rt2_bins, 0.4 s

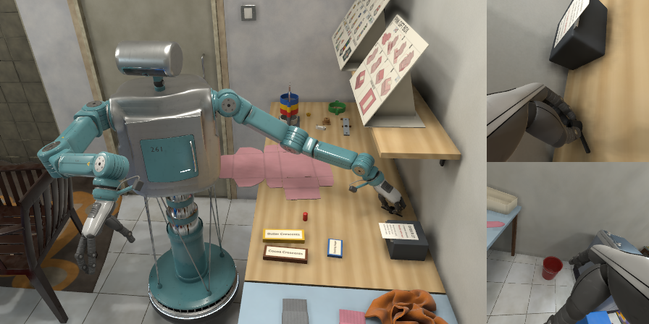R 682 -133 294, 22 21 -95, 72 -70 2, 96, tips 15 -17 120, 21 110 123, 4 111 122. L 355 817 23, -20 32 -93, -80 -60 -3, 15, tips 15 -32 124, 21 -60 125, 4 -62 125. Base. Camera 1429 123 988, -84 10 -53, 15 99 -5

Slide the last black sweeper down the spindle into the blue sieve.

0 128 128 128 128 128 128 0 128 128 128 128 128 128 128 128 128 128 128 128 128 128 128 255 128 127 128 128 129 128 128 129 128 128 128 128
